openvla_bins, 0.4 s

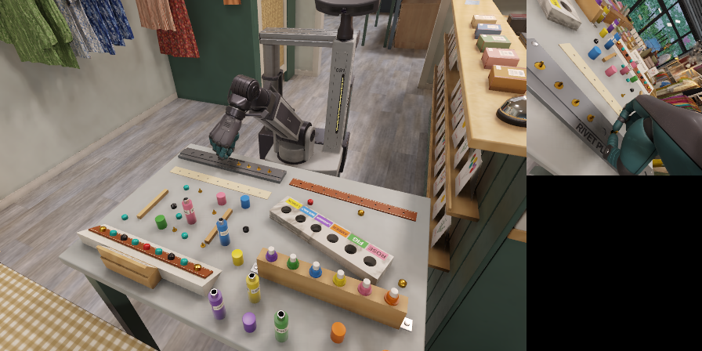R -122 -57 977, -16 70 69, -43 58 -69, 0, tips 18 37 104, 20 57 104, 7 32 73, -8 29 66, -17 31 58. Base. Camera 581, -5 -78 -62

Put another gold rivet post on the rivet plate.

132 138 133 128 128 128 0 128 128 128 128 128 128 128 128 128 128 128 128 128 128 128 128 128 128
